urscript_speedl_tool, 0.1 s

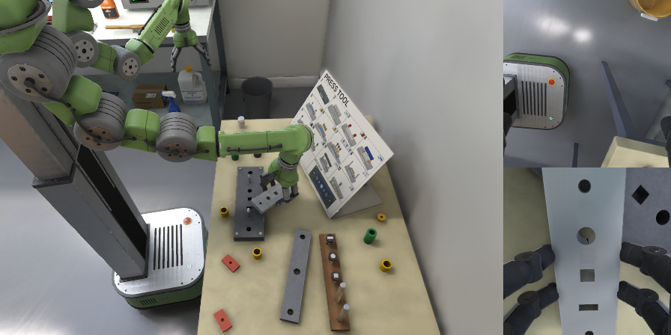R 33 867 606, -21 98 0, -63 -14 76, 45, tips 18 -30 146, 18 31 146, -18 31 146, -18 -30 146. L -294 766 1207, 0 100 0, 97 0 24, 126, tips 18 74 147, 18 -74 147, -18 -74 147, -18 74 147. Base. Camera 927, -4 77 64, 100 5 0

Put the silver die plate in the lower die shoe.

speedl(in_tool([0.037, 0.030, -0.075, 0.05, -0.12, 1.20]), a=5) # right
rq_move(194) # right
set_thumb([0.000, 0.000, 0.000]) # right
set_index([0.000, 0.000, 0.000]) # right
set_middle([0.000, 0.000, 0.000]) # right
set_ring([0.000, 0.000, 0.000]) # right
speedl(in_tool([0.000, 0.000, 0.000, 0.00, 0.00, 0.00]), a=5) # left
rq_move(0) # left
set_thumb([0.000, 0.000, 0.000]) # left
set_index([0.000, 0.000, 0.000]) # left
set_middle([0.000, 0.000, 0.000]) # left
set_ring([0.000, 0.000, 0.000]) # left
set_base([0.000, 0.000, 0.00])
